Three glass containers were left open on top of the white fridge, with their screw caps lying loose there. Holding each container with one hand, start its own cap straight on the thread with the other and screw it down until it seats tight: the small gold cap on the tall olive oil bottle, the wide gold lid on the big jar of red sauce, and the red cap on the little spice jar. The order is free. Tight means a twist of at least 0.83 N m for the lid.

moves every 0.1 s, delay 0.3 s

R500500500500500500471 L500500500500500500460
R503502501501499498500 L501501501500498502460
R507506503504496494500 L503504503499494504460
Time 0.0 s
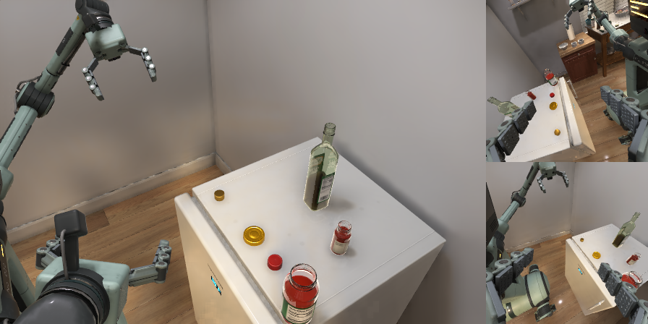C542 R458611331495551586599516496116e436643227 L436611438544548424410515458116e352645480

R515512506508493488500 L507508507499487509500
R524518509512489482500 L511512511498480514460
R532522513515488480500 L514516513497475518460
R536525518516488481500 L516519513497471521465
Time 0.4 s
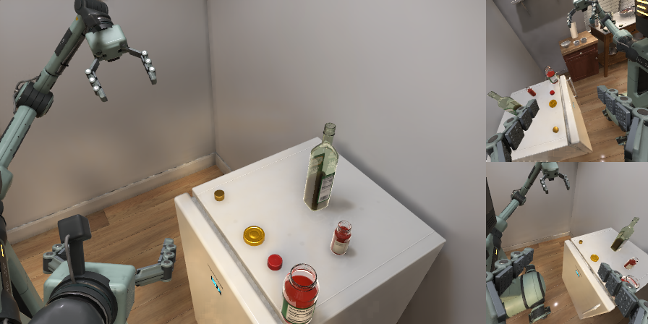C542 R460613332495548588600509501115e438645227 L437612439546550427413510452102e352644480

R538525522516490486500 L517521512496469521500
R538522525515494493500 L518523510496469521500
R538519528513498501500 L518525508496468520500
R538516529510501507500e513511512 L518526505496467520500e505483494
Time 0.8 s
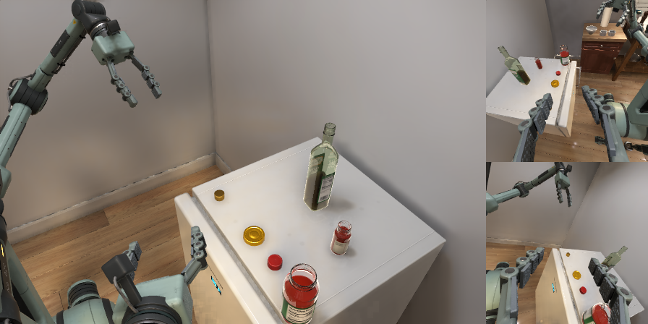C542 R474623339489529595596479517087e451667232 L443619445556562445439485422053e349642480

R537513531507504512500e519513519 L518527503496466519500
R536511534504506517500 L520529502497466518500
R535511537501509522500 L520531500497465516500
R534510538499512524500 L520531498497465515500
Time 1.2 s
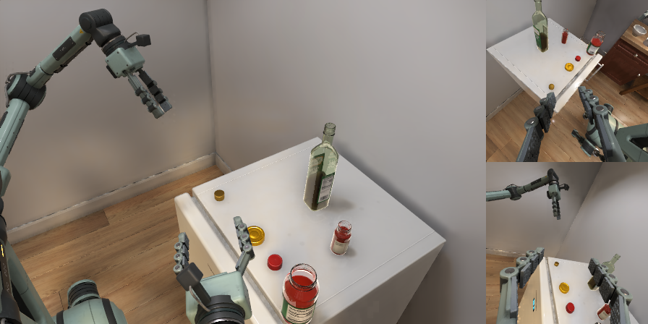C542 R491631351486512598596479516087e457676238 L451631448555577469491468406047e350636478

R532509538496515525500 L519532497497464514500
R532509539493517526500 L520534496498464512500
R531509540491518526500 L520535495498464510500
R530509541490519524500 L520535495498464509500
